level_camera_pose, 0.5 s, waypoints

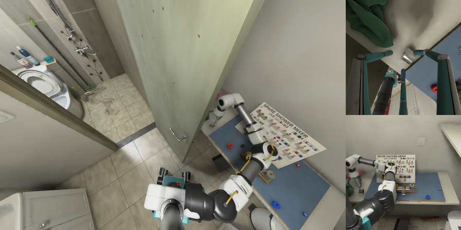R 346 902 466, 0 100 0, 74 0 -67, 69, tips 0 -41 199, 36 20 199, -36 20 199. Base. Camera 1832, 0 86 51, 100 1 0
R586726366500600500574500433069t500500500i500500500m500500500 B500500500

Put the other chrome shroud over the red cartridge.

R588732367500600500566500425069
